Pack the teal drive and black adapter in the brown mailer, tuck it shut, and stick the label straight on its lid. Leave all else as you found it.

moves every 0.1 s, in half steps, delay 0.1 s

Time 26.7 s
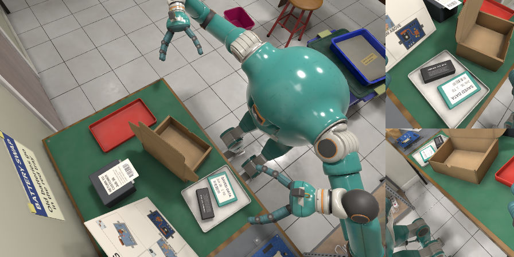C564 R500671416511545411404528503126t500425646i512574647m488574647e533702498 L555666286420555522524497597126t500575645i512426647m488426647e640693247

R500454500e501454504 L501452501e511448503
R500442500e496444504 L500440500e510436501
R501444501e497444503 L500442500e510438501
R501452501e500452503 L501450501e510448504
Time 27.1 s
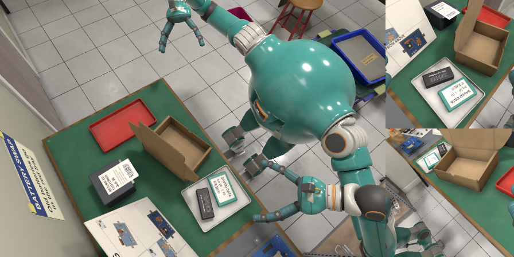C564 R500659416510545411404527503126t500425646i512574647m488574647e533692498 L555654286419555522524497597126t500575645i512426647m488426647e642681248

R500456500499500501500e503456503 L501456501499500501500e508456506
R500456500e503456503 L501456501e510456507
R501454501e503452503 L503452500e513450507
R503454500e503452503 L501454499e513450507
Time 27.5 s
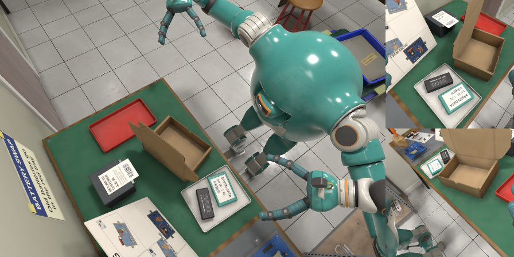C564 R500649416510544411404527502126t500425646i512574647m488574647e533682499 L555644286419555522524498597126t500575645i512426647m488426647e644670249

R503456500e504452504 L500456500e513452510
R500456500e504452504 L500456500e514450511
R499454501e506448506 L501452501e517448511
R500458500e506450506 L500458500e518450513
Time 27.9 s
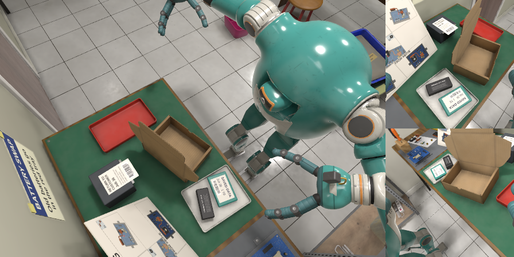C564 R500639416510544411404527502126t500425646i512574647m488574647e534671500 L555634286419554521524498597126t500575645i512426647m488426647e647658251

R500464500e508454506 L499466499e521452516
R499476499e511458506 L497476497e524458518
R497490497501500499500e508470506 L496490499501500499500e521470516
R494502497503500497500e501486501 L494506497503500497500e513486507
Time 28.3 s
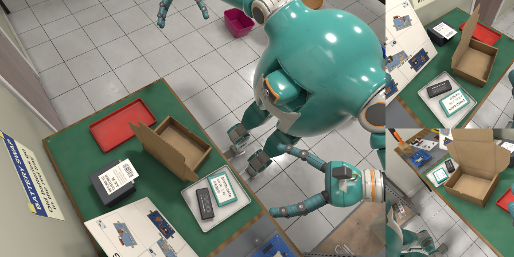C564 R500632416510544411404527502126t500425646i512574647m488574647e535661501 L555627286419554522525498597126t500575645i512426647m488426647e651648254

Le503498500
R499498499
hold
L501494501
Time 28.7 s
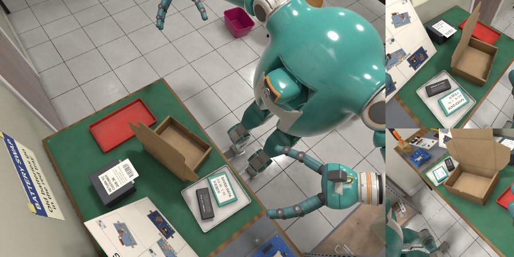C564 R499633416511545412404528503126t500425646i512574647m488574647e536659501 L554628286420556522525496597126t500575645i512426647m488426647e653647255

R500498500t500505500i500495500m500495500 L500498500503500500500t500495500i500505500m500505500
R496502490500498503500t500512500i500488500m500488500 L499506499517500494500t500488500i500512500m500512500
R492506480499496504500t500511500i500489500m500489500 L497514497535500487500t500488500i500512500m500512500
R489506477499494504500t500510499i500490499m500490499 L496524496559500480500t500490500i500511500m500511500
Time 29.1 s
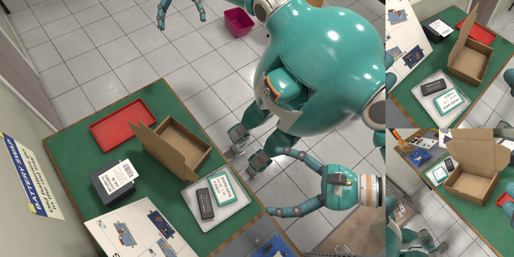C564 R499634414511545412404527502115t500433646i512565647m488565647e535659501 L554629286421556527524487596115t500567646i512435647m488435647e652647255

R489506475499492504500t500507499i500490499m500490499 L493534496578498473500t500493500i500511500m500511500
R485510467499492504500t500506500i500489500m500489500 L493538496588496469500t500495500i500511500m500511500
R479514459499490507500t500506500i500488500m500488500 L492540494593492469500t500495500i500511500m500511500
R479514456497488508500t500506500i500487500m500487500 L489540494593488469500t500494500i500511500m500511500
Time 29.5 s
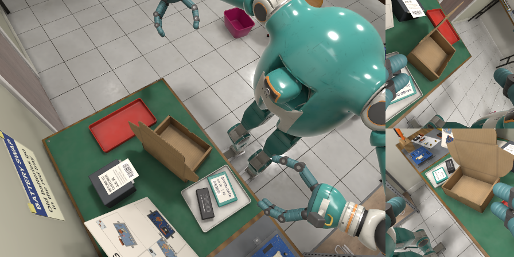C564 R496636408515545412403524496093t500443646i512552647m488552647e531658498 L553636285431546556514432572092t500558646i512448647m488448647e650656257

R480514455497488508500t500508500i500488500m500488500 L489540494593484466500t500492500i500511500m500511500
R480514455497488508500t500508500i500488500m500488500 L489538494591480466500t500492500i500511500m500511500
R478516455496488507500t500509500i500488500m500488500 L489538494591478466500t500491500i500505500m500505500
R476516453496488507500t500509500i500488500m500488500 L487538493591474466500t500491500i500504500m500504500
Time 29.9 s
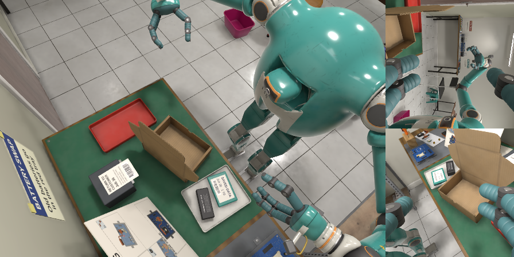C564 R491639398521544413403518486069t500451646i512538647m488538647e524657493 L551645284430517569486402511071t500549646i512461647m488461647e652670263

R479516453497488508500t500509500i500488500m500488500 L483538491588472464500t500491500
R479514453499490507500t500510500i500488500m500488500 L482538493588472464500t500502500
R479514453499490507500t500512500i500489500m500489500 L482538493588470464500t500496499i500506499m500506499
R479516453497488508500t500512500i500495500m500495500 L480540491586466462500i500501500m500501500
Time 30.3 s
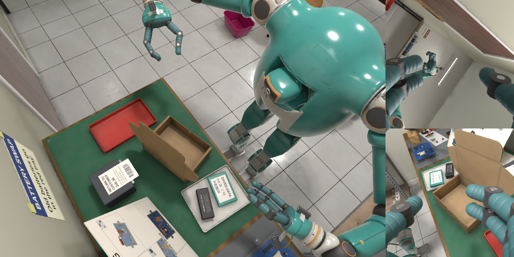C564 R487642388526544414404513477044t500463646i512524647m488524647e516657485 L547652282418494557467424444063t500543646i512463647m488463647e660680271

R478516455497488508500t500512500i500496500m500496500 L477542491586466459500t500493499i500504499m500504499
R476516453497488508500t500512500 L475544491584466459500t500487498i500508499m500508499
R476516453497488508500t500503499i500496499m500496499 L472546494584464459500t500499500i500498500m500498500
R479516456499490507500t500507497i500492497m500492497 L472546494581464459500
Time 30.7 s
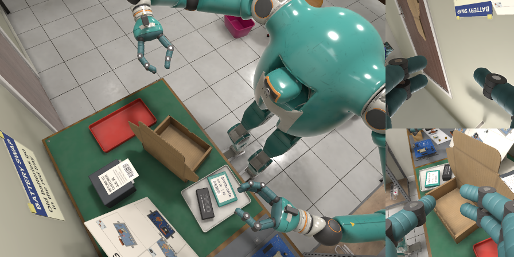C564 R482646378532544416406507468024t500477646i512519647m488519647e509658475 L541662280404494529472483405046t500533644i512469646m488469646e670677272

R480516458499490507500t500503499i500498499m500498499 L472544494578466459500
R480514460499490507500t500508498i500496499m500496499 L475544491569466459500
R482514462497490506500t500511497i500494498m500494498 L475548491565466458500
R483514463497490506500t500498502i500504502m500504502 L476548493561468456500
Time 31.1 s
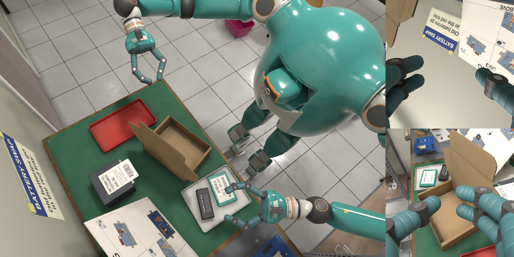C564 R477649369536545418408502460013t500483643i512514645m488514645e504659464 L535672279401514505501541409056t500537645i512464646m488464646e665650259

R482516462497490508500t500495503 L477548500560470452500
R482516462497492508500t500494503 L479546504560470449500
R483518463497492506500 L479544507557470446500
R482518465499490507500i500501500m500501500 L479542510557472446500
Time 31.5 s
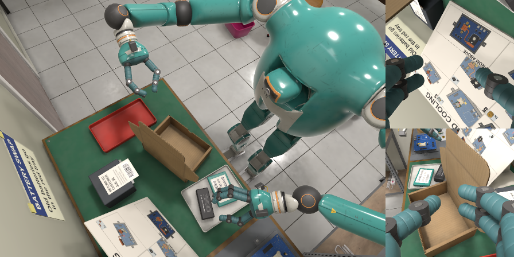C564 R474653361540545420411496454019t500481646i512517647m488517647e500660454 L531684279412547497539569439056t500537645i512464646m488464646e651636253

R483516466499490507500 L482536513555474445500
R485514467500492506500 L484532513554476446500
R486516469499492504500 L484530513551478446500
R486518466497492506500 L482532513555478442500e424522508
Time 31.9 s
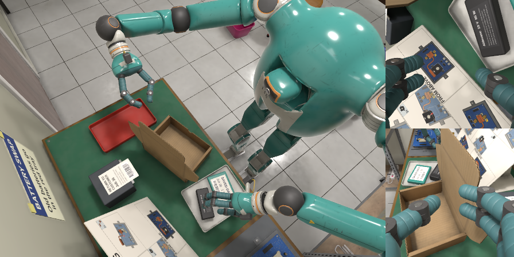C564 R470657354544546423415493447020t500481646i512518647m488518647e498659445 L528692281437577507574563477056t500537645i512464646m488464646e635628252

R482520465499492507500 L480534517561478437500e414544515
R483516469499492507500 L483534520562478435500
R489510475499494504500 L484528518558480437500
R492510480500496503500 L487524516550484445500
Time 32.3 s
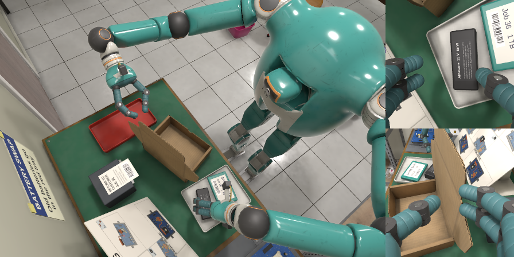C564 R467660347547546425419488442020t500481646i512518647m488518647e496657435 L525700285474589536597524510056t500537645i512464646m488464646e616634255

R492510483500496503500 L490516513537488458500
R493506487500496503500 L494510506521492473500
L499506501509496489500
L501502499
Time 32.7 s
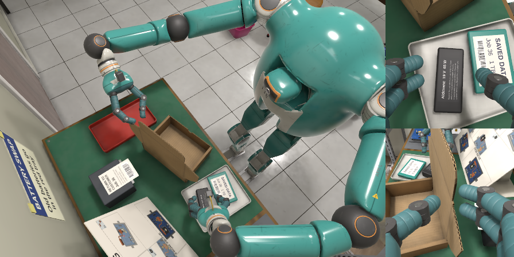C564 R465662343549547426421487440020t500481646i512518647m488518647e496655429 L524703288494583556598493519056t500537645i512464646m488464646e601641262

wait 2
R500500500
hold
L499502499
hold
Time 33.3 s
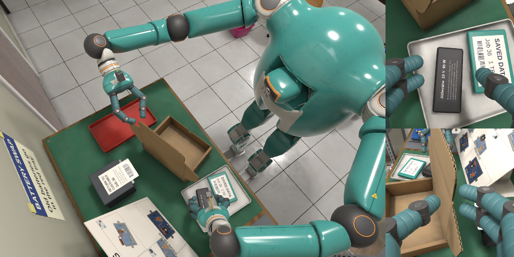C564 R466662344548547426421487440020t500481646i512518647m488518647e496655429 L524703288494583556598493520056t500537645i512464646m488464646e600641263

hold
hold
L503516500
L506532500
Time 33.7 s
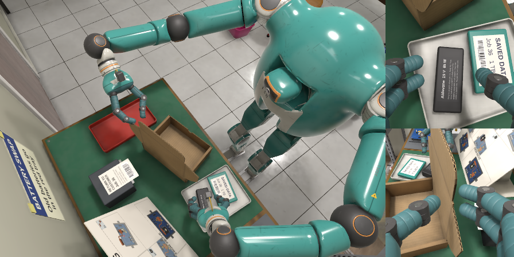C564 R466662344548547426421487440020t500481646i512518647m488518647e496655429 L524703287494583556598493520056t500537645i512464646m488464646e600641263

L506542500
L504540501500502500500
L503536500
R500500500 L500532500e496510504
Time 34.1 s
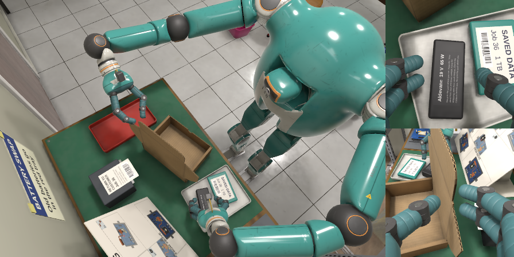C564 R466662344548547426421487440020t500481646i512518647m488518647e496655429 L525712288495583556598493519056t500537645i512464646m488464646e600645264

L500528500e496508504
L500524500t500496500i500504500m500504500e496508504
L500516500t500488500i500512500m500512500
L500510500t500496500i500503500m500503500
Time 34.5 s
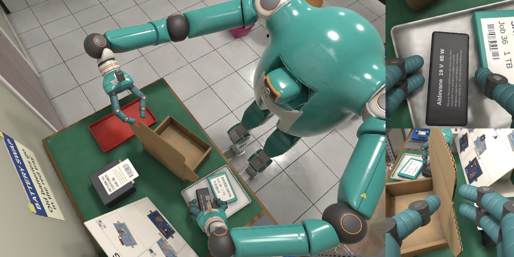C564 R466662344548547426421487440020t500481646i512518647m488518647e496655429 L525718288495583556598493519053t500535645i512465647m488465647e599648265

Lt500499500i500502500m500502500
Lt500498500i500502500m500502500
Lt500490498i500508499m500508499
Lt500484496i500512497m500512497
Lt500484495i500513497m500513497
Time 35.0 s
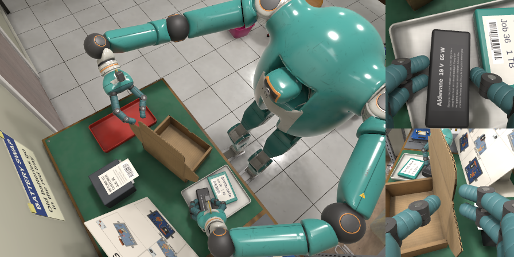C564 R466662344548547426421487440020t500481646i512518647m488518647e496655429 L525718288495583556598493519042t500530645i512471647m488470647e599648265

Lt500484496i500513497m500514497
Lt500484495
hold
L500498500
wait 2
L501476501500498500500
L504454501500494500500
L511446500503484500500
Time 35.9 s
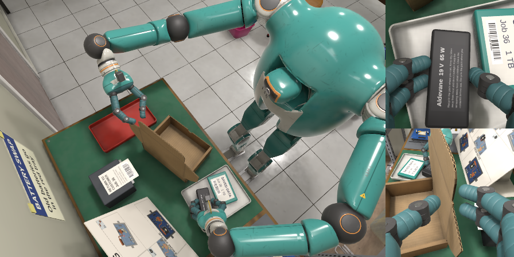C564 R466662343548547426421487440020t500481646i512518647m488518647e496655429 L525717288495583556598493519040t500528645i512472646m488471647e600648264

L521452501504474499500
L530454502504468499500
L533452502504464499500
L531458503506464500500
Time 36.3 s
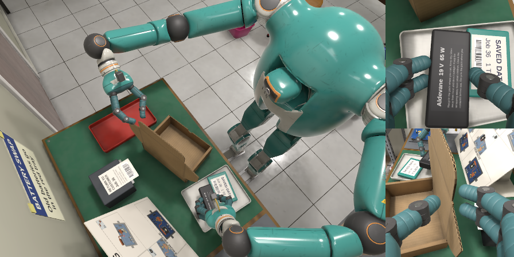C564 R466662344548547426421487440020t500481646i512518647m488518647e496655429 L529706288485582555593492536040t500528645i512472646m488471647e610642258

L528460503506468500500
L521470501503476500500
L516478501503482500500e530476493
L508488500
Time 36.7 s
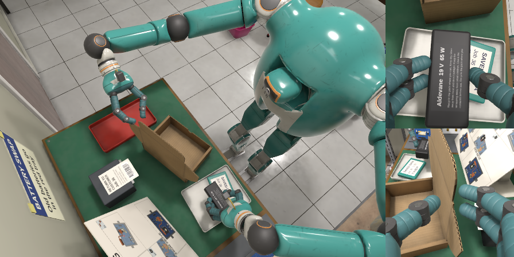C564 R466662344548547426421487440020t500481646i512518647m488518647e496655429 L534698288473581552582491556040t500528645i512472646m488471647e623636254

L503494500
hold
hold
hold
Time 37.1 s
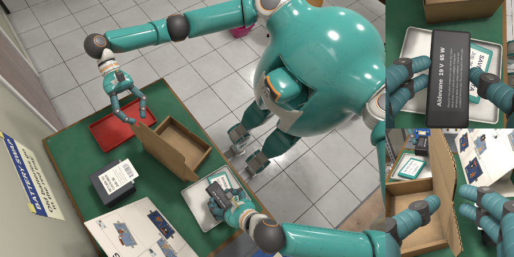C564 R466662344548547426421487440020t500481646i512518647m488518647e496655429 L535697289471580552580491560040t500528645i512472646m488471647e626634253

B500498502
B499493505
B498488509
B497483512
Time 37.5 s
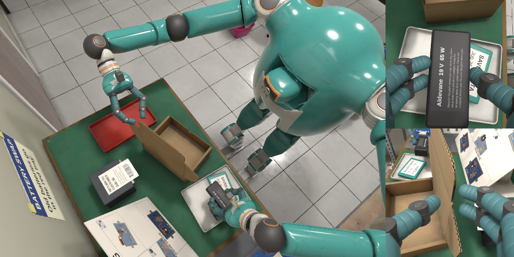C564 R465662343549547427422487439020t500481646i512518647m488518647e495655430 L536697289470580552579490560040t500528645i512472646m488471647e626634255

B497479515
B497475518
B497471521
B496468524
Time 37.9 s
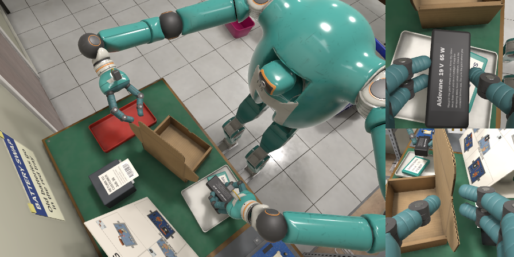C564 R463662345553547429425487435020t500481646i512518647m488518647e489655432 L536697294468580550576491564040t500528645i512472646m488471647e628634263

L499498501 B495466526
B495465526
B495463527
B496462528
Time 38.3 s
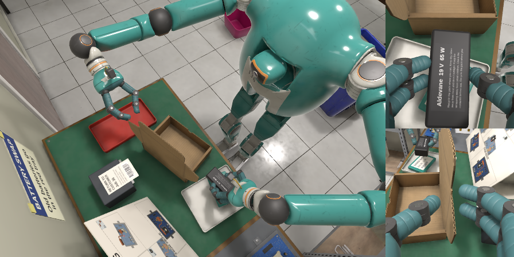C564 R460662347558547433430487430020t500481646i512518647m488518647e480655436 L537696302464580548571491570040t500528645i512472646m488471647e630634278

B496462528
B495463527
B495465526
B496467524
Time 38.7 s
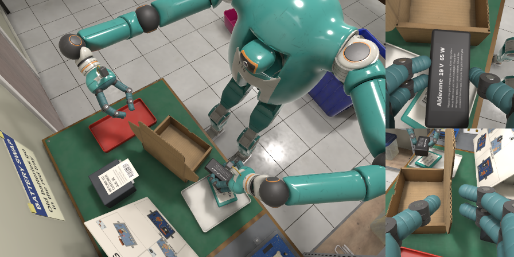C564 R456662349563547439436487424020t500481646i512518647m488518647e469655439 L536697311460580545565491575040t500528645i512472646m488471647e632634294

B496470522
B497473520
B497477517
B497481514
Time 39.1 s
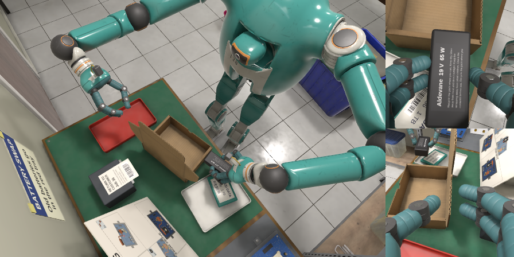C564 R453662351567547443441487420020t500481646i512518647m488518647e459655441 L536697317457580542560491579040t500528645i512472646m488471647e632634307

B498486511
B499490508
B499495504
hold
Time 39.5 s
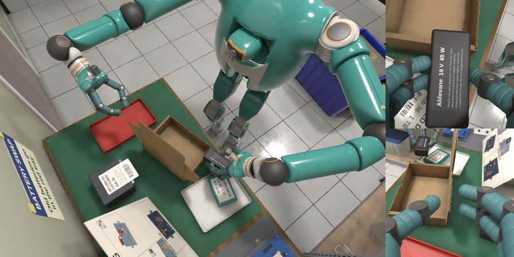C564 R452662351569547445444487418020t500481646i512518647m488518647e455655442 L535697320456580540558491581040t500528645i512472646m488471647e632634314

hold
hold
hold
hold
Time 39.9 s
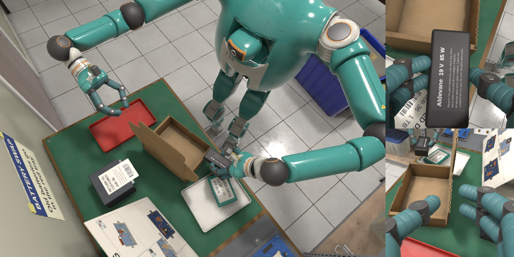C564 R452662351569547445444487418020t500481646i512518647m488518647e455655442 L536697320456580541558491581040t500528645i512472646m488471647e632634315

hold
hold
L492496500500492500500
L482494501503484500500
L472494506504474501500
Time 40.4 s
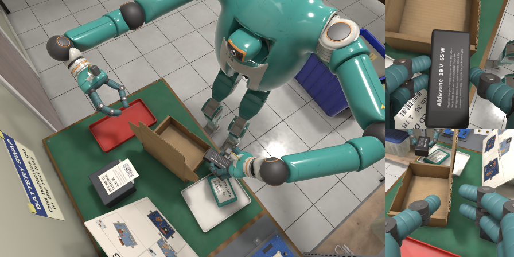C564 R452662351569547445444487418020t500481646i512518647m488518647e454655442 L535696320455580540556490582040t500528645i512472646m488471647e632634315

L466498511506468500500
L463498520506464500500
L462500524506464500500
L463500525504464501500
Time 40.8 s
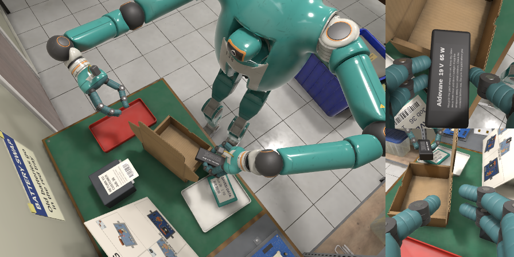C564 R452662351569547445444487418020t500481646i512518647m488518647e454655442 L528696322448579531536487592040t500528645i512472646m488471647e630633314

L463502525506462500500
L462500527506462500500
L462500527506462500500
L462502527506462500500
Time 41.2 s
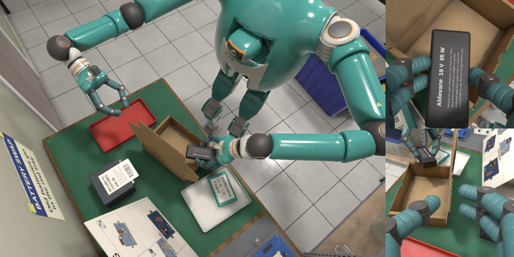C564 R452662351569547445444487418020t500481646i512518647m488518647e454655442 L519697328441578519510484598040t500528645i512472646m488471647e626630314

L463502525506462500500
L463502525504462499500e455508500
L462502527506462500500e452516503
L460502525506462500500
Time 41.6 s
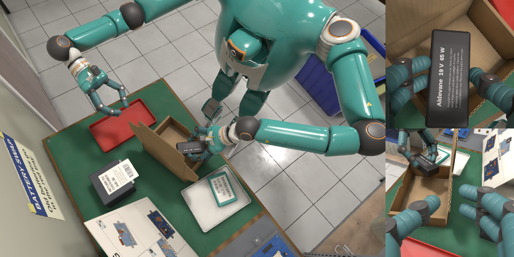C564 R452662351569547445444487418020t500481646i512518647m488518647e454655442 L511697333438579504483481597040t500528645i512472646m488471647e617631314

L462500524506462500500
L463502525506462500500e446550511
L460502525506462500500e445568518
L460502525506464500500e442574527
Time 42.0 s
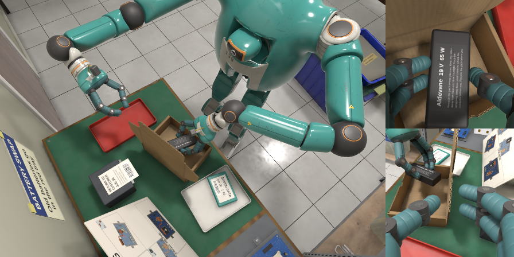C564 R452662351569547445444487418020t500481646i512518647m488518647e454655442 L503698338439579490456478587040t500528645i512472646m488471647e606638315

L460500525506464500500e440574534
L463502525506464500500e440594548
L465502524503466500500e442604561
L473502518503474500500e453582558
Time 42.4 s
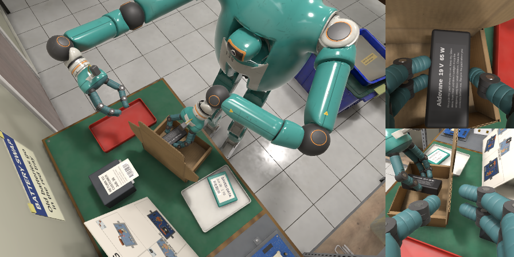C564 R452662351569547445444487418020t500481646i512518647m488518647e454655442 L494698343444580477435475571040t500528645i512472646m488471647e593656323

L483502514503482500500e467552544
L491500506500490500500e484526524
Le494508508
L500498500
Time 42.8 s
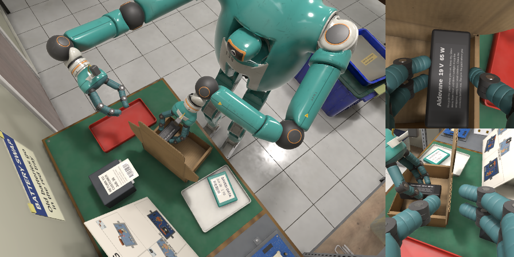C564 R452662351569547445444487418020t500481646i512518647m488518647e454655442 L490699346449580470425474560040t500528645i512472646m488471647e586668332

hold
hold
hold
L494516491e503518508
L489536486e506540523
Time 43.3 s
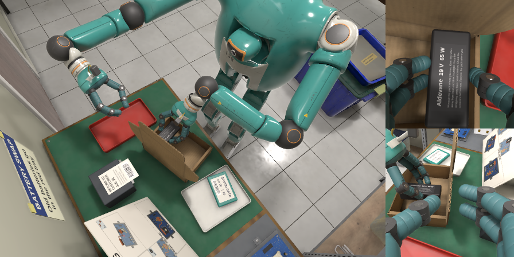C564 R452662351569547445444487418020t500481646i512518647m488518647e455655442 L490699346448580470425474561040t500528645i512472646m488471647e586668332

L493554490e510558535
L497558497e514562540
L501554501e514556540
L501540501e511544537
